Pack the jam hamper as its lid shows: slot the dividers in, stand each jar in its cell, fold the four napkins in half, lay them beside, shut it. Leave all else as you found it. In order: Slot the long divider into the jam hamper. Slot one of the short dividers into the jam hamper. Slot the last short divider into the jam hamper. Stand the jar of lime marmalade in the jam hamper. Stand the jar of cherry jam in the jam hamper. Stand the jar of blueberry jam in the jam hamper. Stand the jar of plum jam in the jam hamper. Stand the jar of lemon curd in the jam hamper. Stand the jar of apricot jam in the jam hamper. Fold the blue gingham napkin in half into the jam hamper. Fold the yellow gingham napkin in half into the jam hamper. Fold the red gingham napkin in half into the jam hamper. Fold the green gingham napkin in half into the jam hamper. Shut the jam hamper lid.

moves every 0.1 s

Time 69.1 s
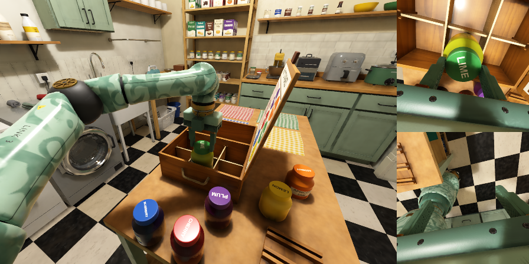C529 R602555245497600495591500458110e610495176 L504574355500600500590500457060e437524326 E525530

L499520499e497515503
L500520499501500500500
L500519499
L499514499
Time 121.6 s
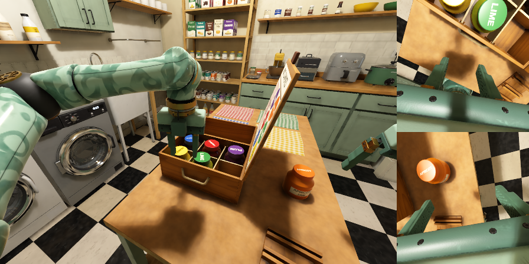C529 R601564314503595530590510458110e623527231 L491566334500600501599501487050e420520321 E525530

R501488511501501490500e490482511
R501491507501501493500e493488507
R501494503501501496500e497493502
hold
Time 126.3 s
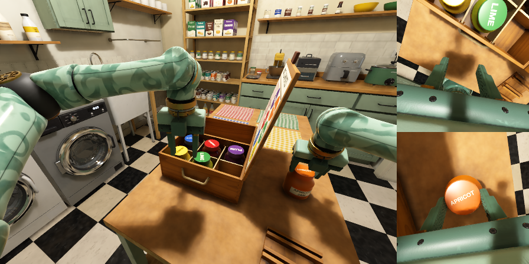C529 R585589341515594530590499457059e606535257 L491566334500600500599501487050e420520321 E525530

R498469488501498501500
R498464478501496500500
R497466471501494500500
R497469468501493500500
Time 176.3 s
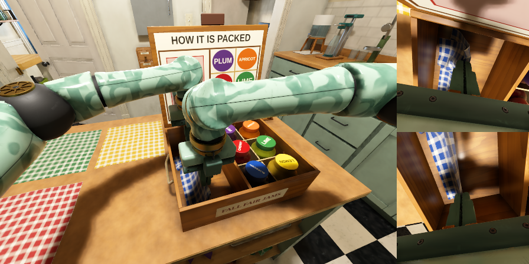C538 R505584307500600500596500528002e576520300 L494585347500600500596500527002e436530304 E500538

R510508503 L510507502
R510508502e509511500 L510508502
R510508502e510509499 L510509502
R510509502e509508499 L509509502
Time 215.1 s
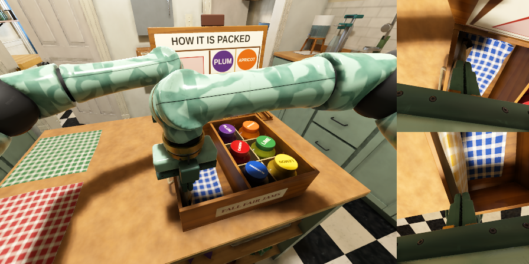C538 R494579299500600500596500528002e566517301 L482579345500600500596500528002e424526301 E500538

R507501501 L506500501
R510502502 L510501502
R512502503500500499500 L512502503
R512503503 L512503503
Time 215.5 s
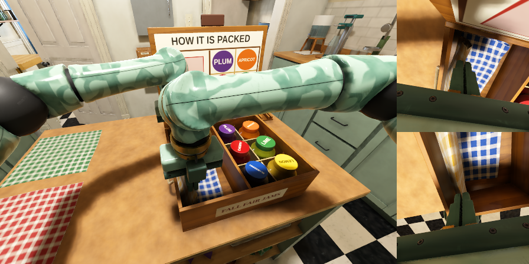C538 R497580300500600500596500528002e570518301 L485580346500600500596500528002e427527302 E500538

R512504503 L512504503
R512505503 L512505503
R512505503 L512505503
R512506503 L511505503
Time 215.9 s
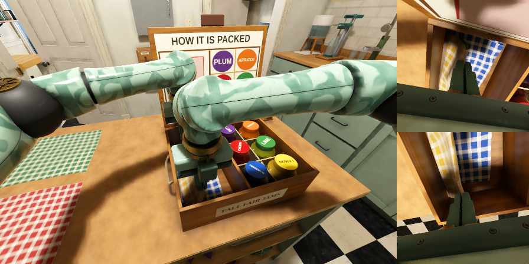C538 R502582302500600500596500528002e575520300 L490582348500600500596500528002e433528303 E500538

R511506502 L511506502
R511507502 L511507503
R511507503 L511508503
R510508503 L510508502
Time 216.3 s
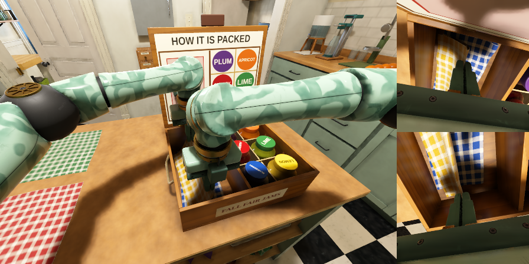C538 R507585303500600500596500528002e579522300 L495585349500600500596500528002e438531304 E500538

R510509502e510512500 L510508502
R509509502e509512500 L509508502
R509509502 L509509502
R509509502 L508509502
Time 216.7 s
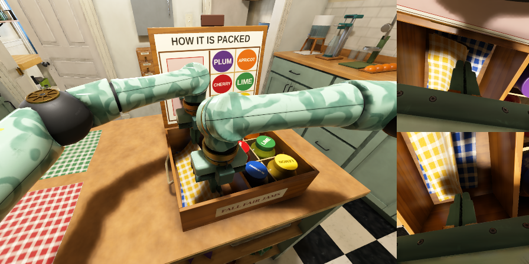C538 R511589305500600500596500528002e583527300 L499589350500600500596500528002e443533304 E500538

R508510502 L508510502
R508510502 L508510502
R508510501 L508510502
R508510501 L508510502
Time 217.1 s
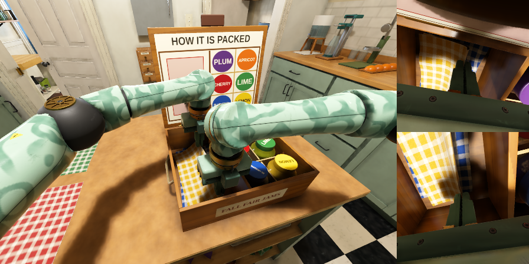C538 R514593306500600500596500528002e586530299 L502594351500600500596500528002e447536304 E500538

R507511502 L507511501
R506510502 L506510501
R506509501 L506508501
R505507500 L505507501
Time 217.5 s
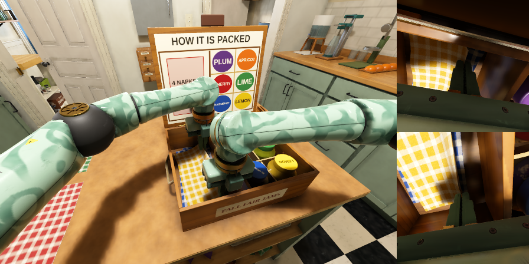C538 R517598306500600500596500528002e589533299 L505598352500600500596500528002e451539304 E500538

R504505501 L503505501
hold
hold
hold
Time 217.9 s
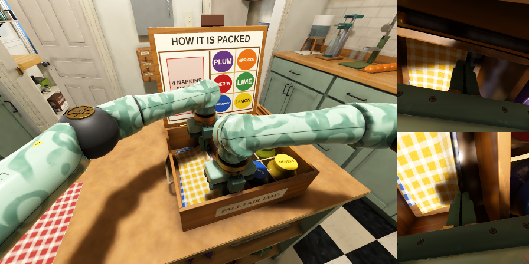C538 R518599307500600500596500528002e590534298 L506599352500600500596500528002e452540303 E500538

hold
R500500499500500500522 L501500499500500500522
hold
hold
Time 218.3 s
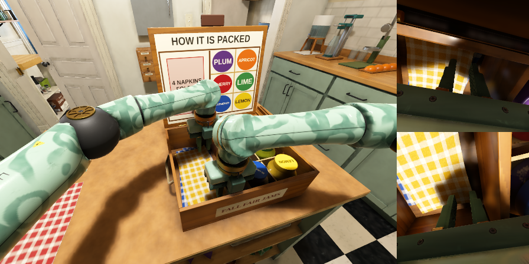C538 R518599307500600500596500528024e590534298 L506600352500600500596500528024e452540303 E500538

hold
hold
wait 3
R500492499 L499492500
R499484499 L500484500
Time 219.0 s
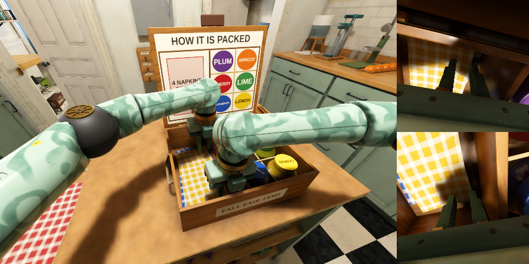C538 R518597307500600500596500528024e590534298 L506598352500600500596500528024e452540303 E500538

R499475499 L500475499
R499470498500500500503 L499470498500500500503
R496469495 L495468496
R492470492500500500508 L491470494500500500507
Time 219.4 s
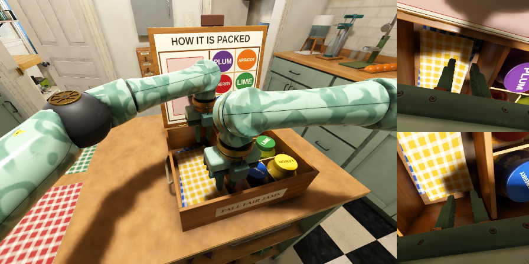C538 R517585306500600501596500528034e589525297 L505586351500600500596500528034e451533303 E500538

R488473488 L486473492
R485476485500500500507 L482476489500500500508
R483478483 L480478488
R482479482500500500504e484484500 L480479487499500500503
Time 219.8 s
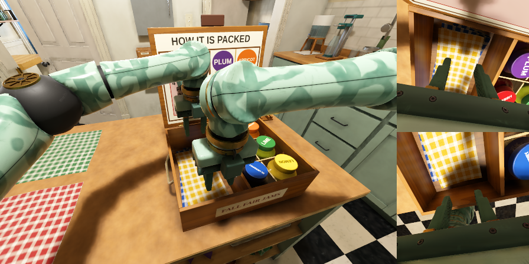C538 R511575300500600501596500528045e584516297 L498576348500600501596500528045e441527303 E500538

R486484485 L483483489
R491490490 L488489492
R495495495499500500500 L494495496
hold
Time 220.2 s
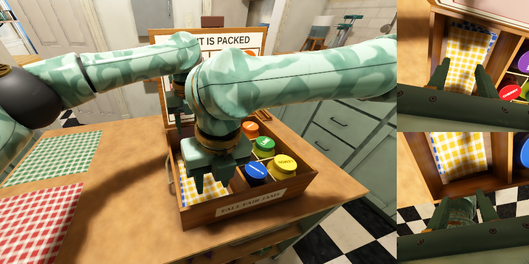C538 R507572296500600500596500528045e580513297 L493572345500600500596500528045e434523302 E500538

hold
hold
L490500494
L478500489500500500503
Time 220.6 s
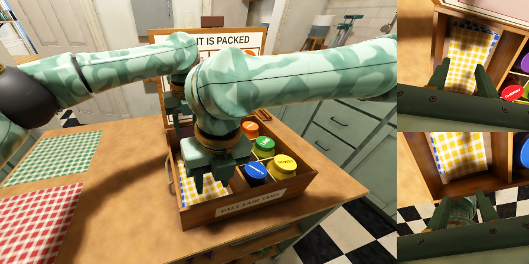C538 R507572296500600500596500528045e579513297 L490573344500600500596500528045e432523302 E500538

L465499483
L457499479
R500499499 L454499477
L453499476
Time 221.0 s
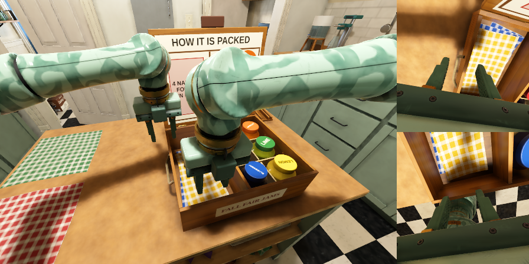C538 R507572296500600500596500528045e580513297 L473572336500600501596499528048e414522298 E500538

L453500476
L453501476
L455504475499500501503
L456508474
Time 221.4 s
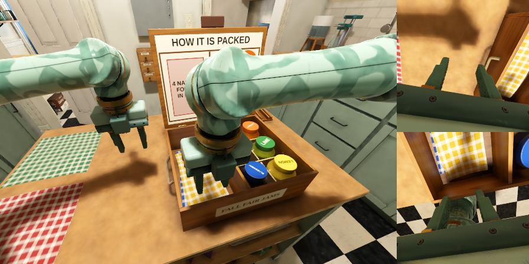C538 R507572296500600500596500528045e580513297 L454574326500600501596500528051e394523288 E500538

L457513473e462514471
L458517472e462520468
L459519472e466519466
L460519473e469516463
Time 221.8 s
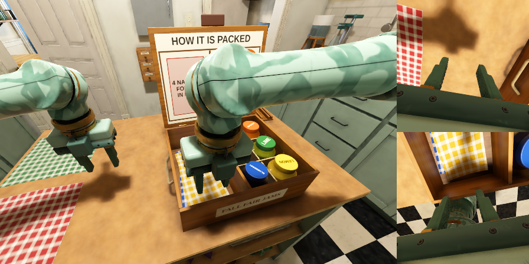C538 R507571296500600500596500528045e580512296 L439579316500600501596500528051e379529274 E500538

L460519472
L460519472
L460519473
L460519473
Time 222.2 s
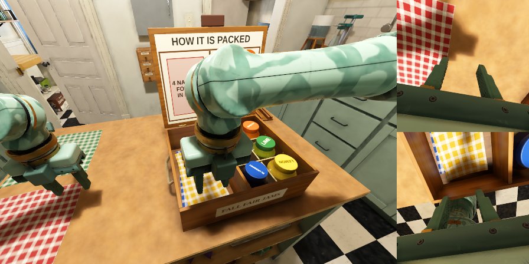C538 R507572296500600500596500528045e580512297 L419588303500600501596500528051e367536256 E500538

L460518472
L460518473
L463517475
L467515477
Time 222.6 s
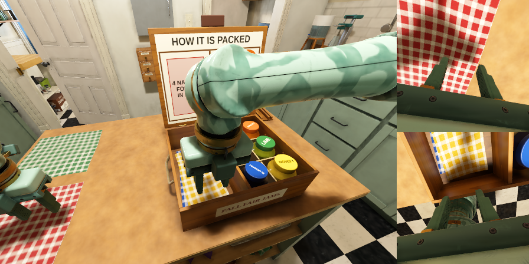C538 R507572296500600500596500528045e580512297 L403596293500600501596500528051e362540235 E500538

L474512482
L481509487
L490504493
L496501497
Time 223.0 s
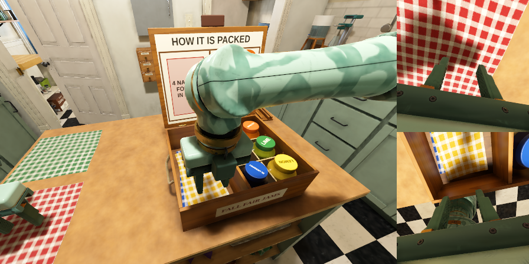C538 R507572296500600500596500528045e580512297 L396599288500600501596500528051e362541224 E500538

hold
hold
L500505500
L499510501
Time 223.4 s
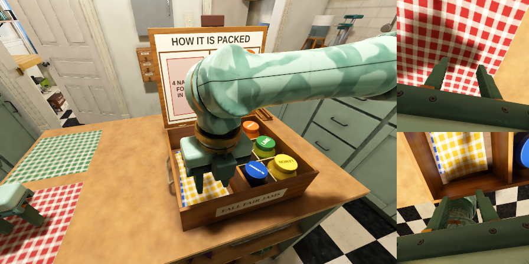C538 R507572296500600500596500528045e580512297 L396601288500600500596500528051e361541224 E500538

L499513501
L499513501
L499513501
L499512501
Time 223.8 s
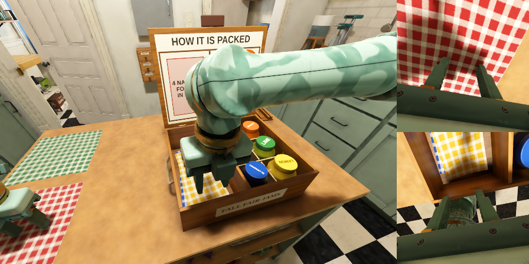C538 R507572296500600500596500528045e580512297 L396606289500600500596500528051e361542225 E500538

L500507500
L500502499
hold
hold
L500501499500500500497
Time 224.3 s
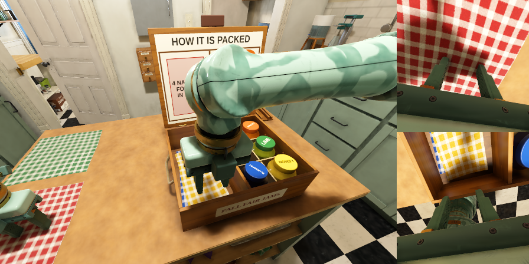C538 R507572296500600500596500528045e580512297 L395607289500600501596500528051e361542225 E500538

hold
hold
hold
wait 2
L505502501
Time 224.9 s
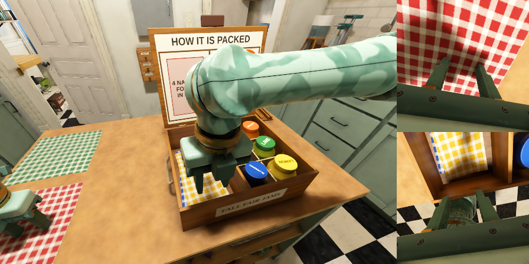C538 R507572296500600500596500528045e580512297 L396608289500600501596500528048e361542225 E500538

L512501503499501500503
L519502505499501500503
L524501507500500500500
L527501508
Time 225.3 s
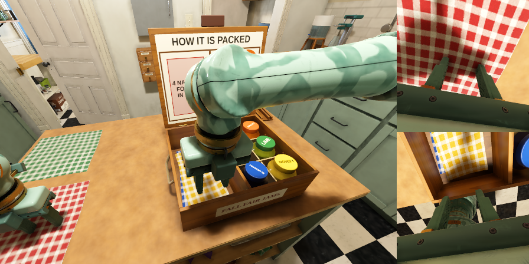C538 R507572296500600500596500528045e580512297 L403608291500600500596500527050e362542231 E500538

L527501508
L526501507
L526501507
L527501508
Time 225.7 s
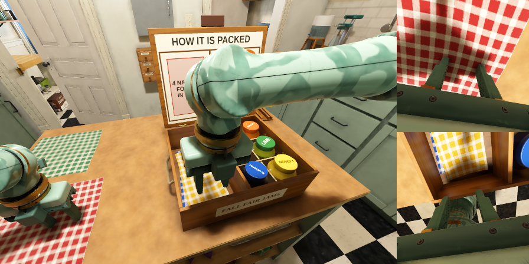C538 R507572296500600500596500528045e580512297 L413608294500600500596500527050e363542241 E500538

L527501508e507497529
L526501508
L525501508
L524501507
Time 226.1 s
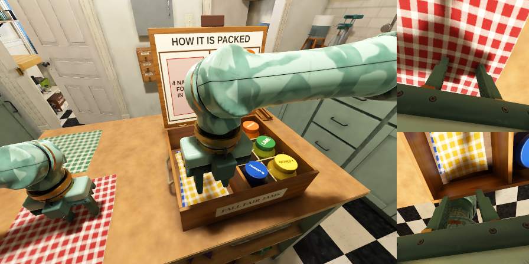C538 R507572296500600500596500528045e580512297 L424608298500600500596500527050e366541253 E500538

L522501506
L518501504
L513501503
L508501502
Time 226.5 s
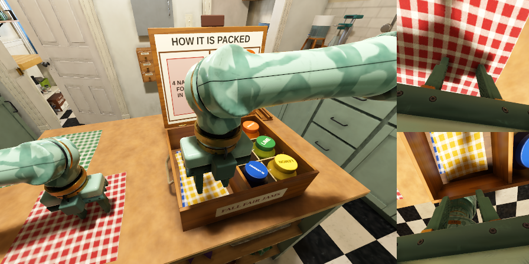C538 R507572296500600500596500528045e580512297 L430608299500600500596500527050e369541261 E500538

hold
hold
hold
L507501502
L513501504
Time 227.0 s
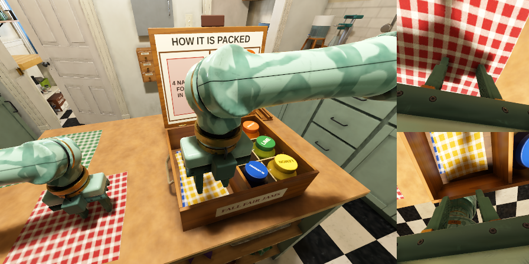C538 R507572296500600500596500528045e580512297 L432608300500600500596500527050e370541262 E500538

L520501506
L525501508
L528502508
L528502508
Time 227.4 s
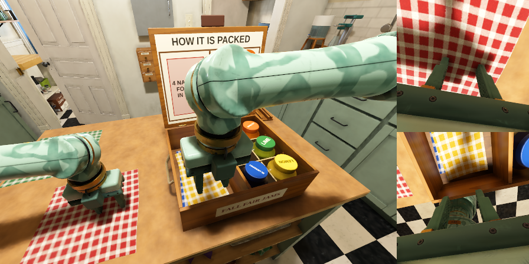C538 R507572296500600500596500528045e580512297 L441608303500600500596500527049e376541272 E500538

L528502508
L528502509
L528502509
L528502509
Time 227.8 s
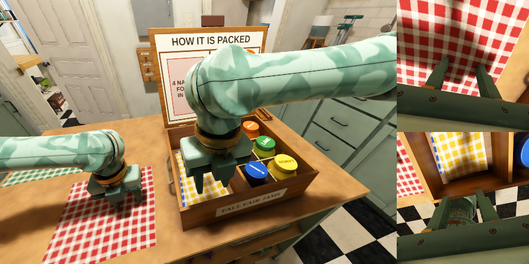C538 R507572296500600500596500528045e580512297 L452608306500600500596500527049e384540282 E500538

L526502508
L523502507
L519502506
L515502504
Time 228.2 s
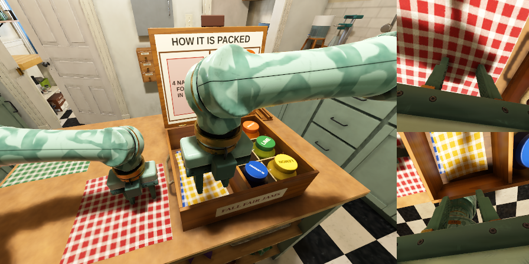C538 R507572296500600500596500528045e580512297 L461608309500600500596500527049e392540289 E500538

L509502502
hold
L502502500
hold
L501501500
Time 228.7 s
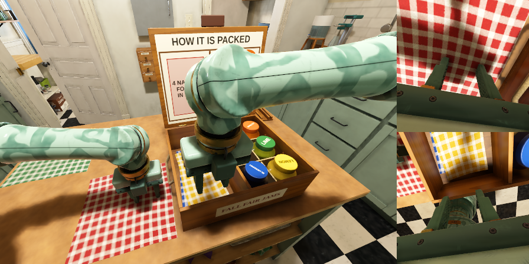C538 R507572296500600500596500528045e580512297 L463608310500600500596500527050e394540290 E500538

L500494501
L496486503500500500497
L487481509
L478483516
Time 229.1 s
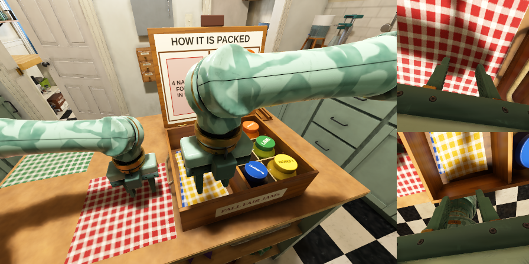C538 R507572296500600500596500528045e580512297 L459602312500600500596500527047e392537288 E500538

L473488522
L472492523
L471494523
L472494522
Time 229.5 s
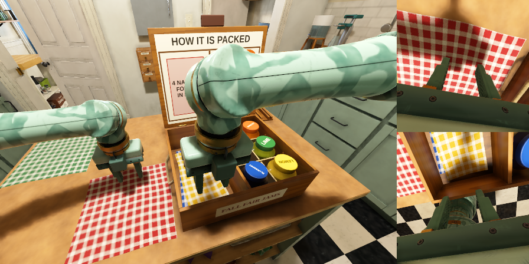C538 R507572296500600500596500528045e580512297 L447599322501600500596500527047e387536284 E500538

L478496518
L485497512
L492498506
hold
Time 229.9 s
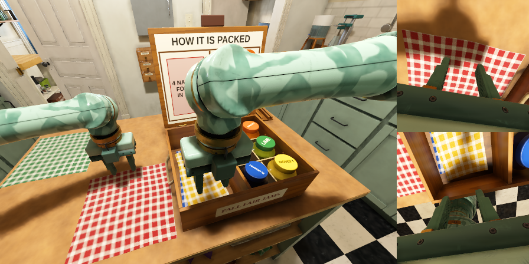C538 R507572296500600500596500528045e580512297 L442598327500600500596500527047e385536282 E500538

hold
L500500500
R499500499
R491500497
R481500494
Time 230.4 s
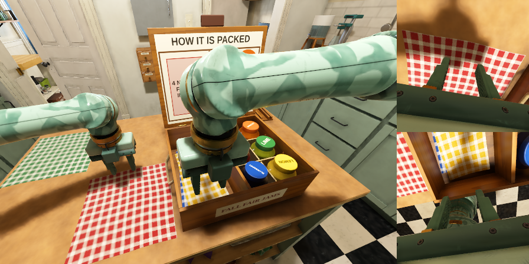C538 R506572296500600500596500528045e578512297 L442598327500600500596500527047e385536282 E500538

R470500491
R463500489
R459500488
R459500487 L500499499
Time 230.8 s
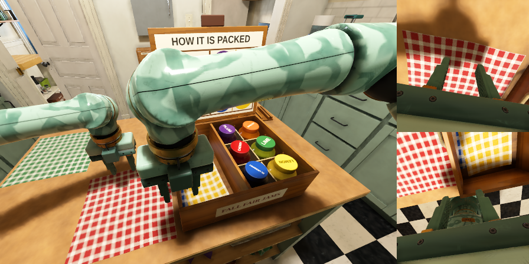C538 R489572291501600500596499528045e563510298 L442598327500600500596500527047e385536282 E500538

R459500487e459499498
R459500487e458503497
R458501488
R459504488
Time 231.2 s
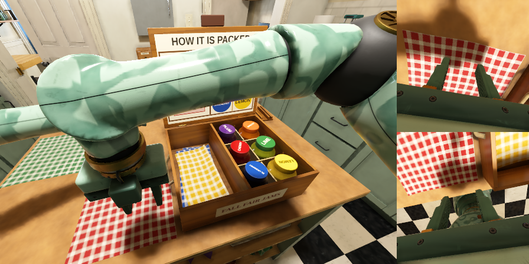C538 R472572286501600500596499528045e545510296 L442598327500600500596500527047e385536282 E500538

R464513490
R469523493
R476532496
R482537498
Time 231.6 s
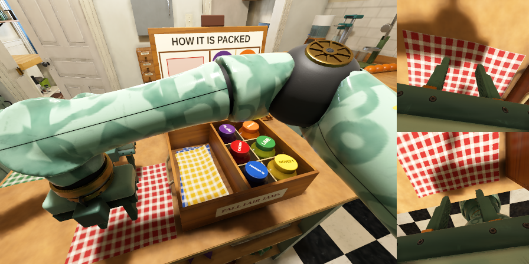C538 R460583283501600500596499528045e531515294 L442598327500600500596500527047e385536282 E500538

R486537498
R488533499
R491526499
R493519499
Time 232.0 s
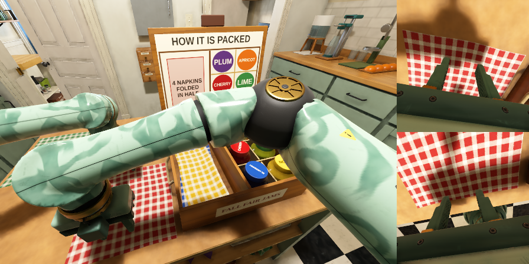C538 R455596282501600500596499528045e525525294 L442598327500600500596500527047e385536282 E500538

R496510499
R499503500
hold
hold
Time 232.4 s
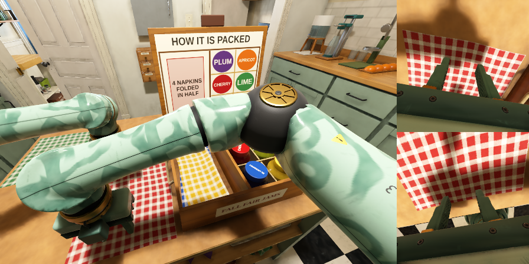C538 R454598283500600500596500528045e524526294 L442598327500600500596500527047e385536282 E500538

R501503499 L501502500
R501506499 L501506500
R501509498 L502509501
R501511498 L502510501
